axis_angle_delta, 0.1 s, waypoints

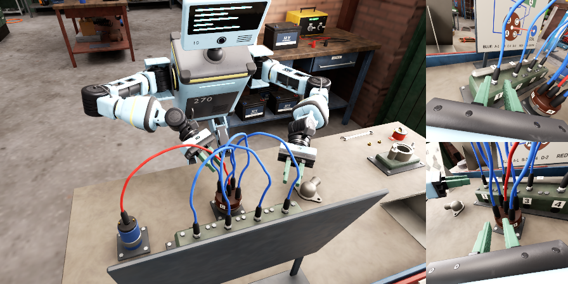R 630 -148 129, 76 45 -47, 50 -86 -1, 23. L 772 45 141, 77 -58 -29, -60 -80 0, 26. Camera 1239 -351 717, -76 24 -61, 30 96 0

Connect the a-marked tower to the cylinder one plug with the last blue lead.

right position: -3.9 -2.5 2.5; rotation: -0.75 0.63 0.22 0.1
left position: -3.9 2.8 2.5; rotation: -0.73 -0.55 -0.41 0.8
